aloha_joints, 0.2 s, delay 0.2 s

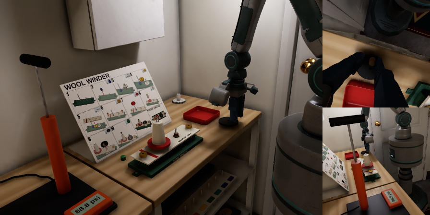R joints 10 27 137 1 15 -15, 389 -64 41, 1 0 -100, -7 100 0, 32. Torso joints 150. Base. Camera -129 870 517, 66 -65 -37, -71 -70 -6
[0.178, 0.473, 2.390, 0.013, 0.269, -0.257, 0.36, 0.150, 0.000, 0.000, 0.000]

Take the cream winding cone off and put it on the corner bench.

[0.129, 0.306, 2.378, 0.008, 0.450, -0.202, 0.58, 0.150, 0.000, 0.000, 0.000]
